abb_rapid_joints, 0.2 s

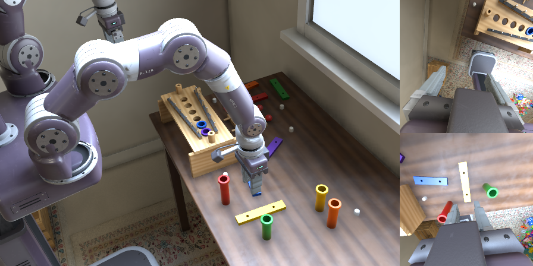R joints 13 52 22 83 2 23 -8, 469 -278 867, 1 1 -100, -12 -99 -1, 37. L joints 22 9 21 116 0 34 -22, 343 313 1064, 0 0 -100, 0 -100 0, 94. Torso joints 789. Base. Camera 36 -942 1743, 31 69 -65, 87 -48 -10
T_ROB_R: MoveAbsJ [13.1,52.2,21.9,83.0,1.7,23.0,-8.0], vmax, fine, tool0;
T_ROB_R: g_MoveTo 36.8;
T_ROB_L: MoveAbsJ [22.1,8.7,21.0,116.4,-0.4,34.0,-21.8], vmax, fine, tool0;
T_ROB_L: g_MoveTo 94.0;
Set_torso [788.7];
Set_base [0.0,0.0,0.0];

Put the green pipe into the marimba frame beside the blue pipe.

T_ROB_R: MoveAbsJ [19.7,55.5,21.0,79.3,0.4,24.2,-13.4], vmax, fine, tool0;
T_ROB_L: MoveAbsJ [22.2,8.8,21.0,116.3,-0.4,34.0,-21.8], vmax, fine, tool0;
